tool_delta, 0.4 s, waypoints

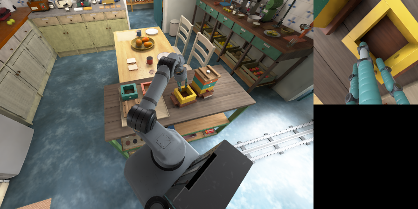R 226 760 721, 29 95 11, 38 -1 -92, 48. Base. Head -41 55. Camera 864, 0 82 57, 100 0 0

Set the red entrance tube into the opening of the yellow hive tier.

R476517444501489505500 B500500500
